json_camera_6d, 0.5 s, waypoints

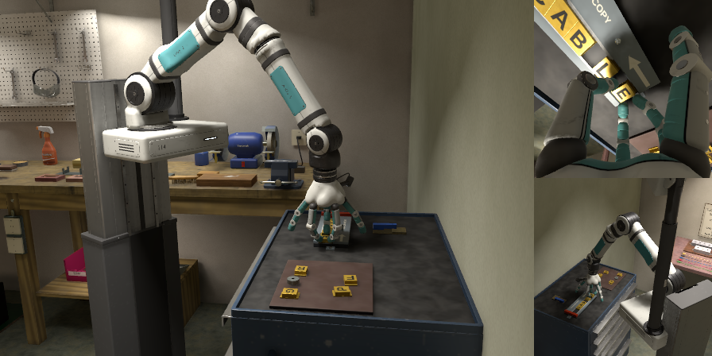R 153 144 1334, 5 95 31, -19 32 -93, 33, tips 0 -24 146, 93 -31 143, 13 20 146, -14 20 146, -94 -31 143. Camera 475, -3 -97 -22
{"arm": {"position": [0.153, 0.144, 1.334], "rotation": [0.981, 0.011, -0.195, -0.188, 0.318, -0.929], "gripper": 0.033, "thumb": [0.000, -0.024, 0.146], "index": [0.093, -0.031, 0.143], "middle": [0.013, 0.020, 0.146], "ring": [-0.014, 0.020, 0.146], "little": [-0.094, -0.031, 0.143]}}

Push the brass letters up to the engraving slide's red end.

{"arm": {"position": [0.163, 0.129, 1.376], "rotation": [0.980, 0.014, -0.196, -0.189, 0.341, -0.921], "gripper": 0.036, "thumb": [0.000, -0.025, 0.147], "index": [0.110, -0.035, 0.132], "middle": [0.015, 0.021, 0.147], "ring": [-0.015, 0.021, 0.147], "little": [-0.110, -0.036, 0.132]}}
